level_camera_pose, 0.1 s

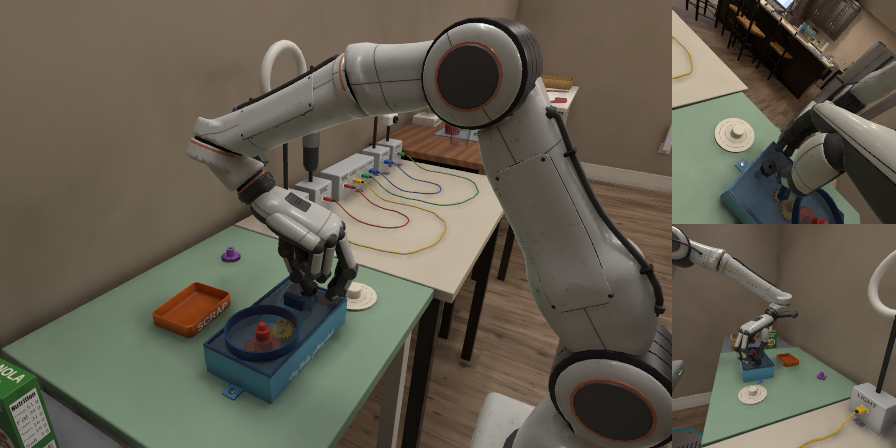R -16 440 665, 10 100 -3, 97 -10 -23, 23, tips 15 47 174, 34 91 178, 9 93 178, -14 61 79, -32 60 72. Camera 527, 2 43 90, 100 -4 0
R496610416510600497597490477023t500500500i500500500m500500500r500500500l500500500

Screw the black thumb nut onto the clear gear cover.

R494610420509600497597490477035t505488503m500499500l501500500
